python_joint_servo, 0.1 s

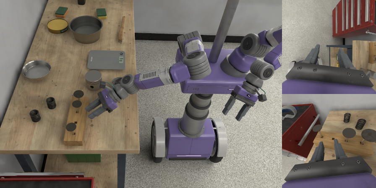R joints -6 66 -86 110 154 30 81, 371 -661 108, 31 -80 -51, -93 -37 0, 34. L joints 8 27 41 124 113 -24 77, 434 -44 182, 41 -41 -82, -18 -91 37, 60. Torso joints 269. Camera 1115 -528 1064, -67 8 -74, 4 100 7
right.servo_j([-0.105, 1.156, -1.509, 1.928, 2.687, 0.517, 1.414])
right.gripper.move(0.034)
left.servo_j([0.141, 0.463, 0.724, 2.157, 1.966, -0.424, 1.339])
left.gripper.move(0.060)
torso.move(0.269)

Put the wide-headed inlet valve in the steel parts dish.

right.servo_j([-0.147, 1.215, -1.590, 2.077, 2.700, 0.582, 1.487])
left.servo_j([0.140, 0.463, 0.723, 2.156, 1.966, -0.425, 1.340])
